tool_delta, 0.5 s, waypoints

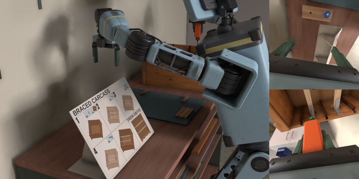R 432 437 2229, 15 92 37, -92 -1 40, 42. L -142 417 1435, -1 100 -1, 85 1 -53, 110. Base. Camera 750, -1 36 93, 100 2 0

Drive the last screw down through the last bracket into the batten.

R501500505500500500490 L500500500 B500500500
